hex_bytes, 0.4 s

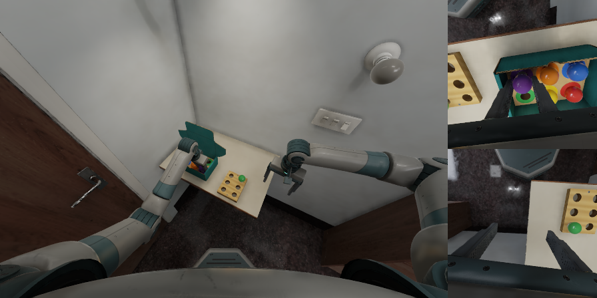R 254 659 320, 0 100 0, -83 0 55, 110. L -130 755 486, 11 97 21, -88 0 48, 41. Base. Head 0 50. Camera 826, 0 77 64, 100 0 0

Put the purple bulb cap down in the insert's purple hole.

800800800800800800250821802876800800800B15800800800800800
